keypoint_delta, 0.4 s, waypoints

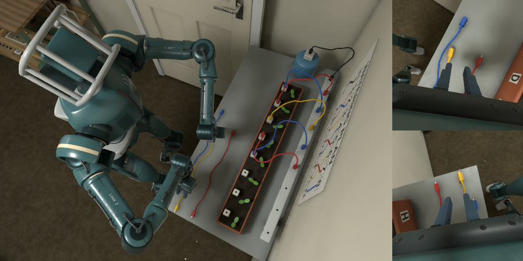R -212 1136 192, -15 92 -37, -87 5 48, 26. L -60 1140 471, 13 91 38, 98 -5 -21, 26. Base. Camera 2026, -12 92 38, 99 13 0

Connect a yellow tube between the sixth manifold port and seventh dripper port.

R482519499487490483485486478 L483514489499491523500487527 B500500500
